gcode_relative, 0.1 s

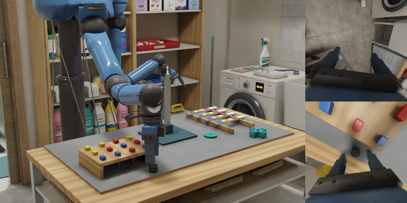R 439 -710 67, 1 0 -100, 6 100 0, 62. L 399 412 44, 44 27 -85, 78 35 52, 94. Base. Camera 664 -2008 612, -16 95 -26, 99 17 0

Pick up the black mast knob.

G4 P0
